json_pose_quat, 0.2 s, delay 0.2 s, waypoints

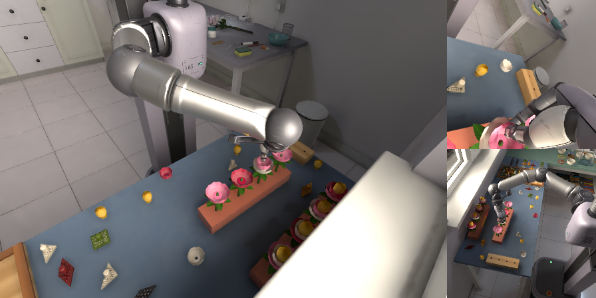R 509 -57 133, 0 1 -100, -55 83 0, 0, tips 12 34 105, 14 45 106, 6 37 59, -8 34 52. Base. Camera 723 -423 549, -51 50 -70, 66 75 6
{"arm": {"position": [0.509, -0.057, 0.133], "rotation": [0.001, -0.289, 0.957, 0.002], "gripper": 0.000, "thumb": [0.012, 0.034, 0.105], "index": [0.014, 0.045, 0.106], "middle": [0.006, 0.037, 0.059], "ring": [-0.008, 0.034, 0.052]}, "base": [0.000, 0.000, 0.000]}

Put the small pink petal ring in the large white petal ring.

{"arm": {"rotation": [0.001, -0.288, 0.958, 0.002], "gripper": 0.003, "thumb": [0.013, 0.027, 0.105], "index": [0.013, 0.052, 0.105], "middle": [0.006, 0.037, 0.060], "ring": [-0.008, 0.034, 0.053]}}
